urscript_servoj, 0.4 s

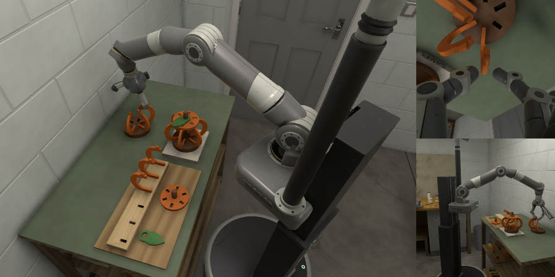R joints -20 57 -4 61 -31 77 17, 743 165 160, 3 -21 -98, 96 -27 8, 21, tips 0 -23 176, 30 124 157, 0 21 178, -30 115 165. Torso joints 860. Base. Camera -196 623 971, 50 -48 -72, -66 -75 4
servoj([-0.3533, 0.9863, -0.0670, 1.0629, -0.5495, 1.3467, 0.2889])
rq_move(221)
set_thumb([0.000, -0.023, 0.176])
set_index([0.030, 0.124, 0.157])
set_middle([0.000, 0.021, 0.178])
set_ring([-0.030, 0.115, 0.165])
set_torso([0.860])
set_base([0.000, 0.000, 0.0000])

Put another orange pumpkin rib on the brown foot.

servoj([-0.3877, 0.7805, 0.0062, 1.3386, -0.5801, 1.1962, 0.1084])
set_index([0.030, 0.125, 0.156])
set_middle([0.000, 0.022, 0.178])
set_ring([-0.030, 0.121, 0.160])
set_base([0.000, 0.000, 0.0001])
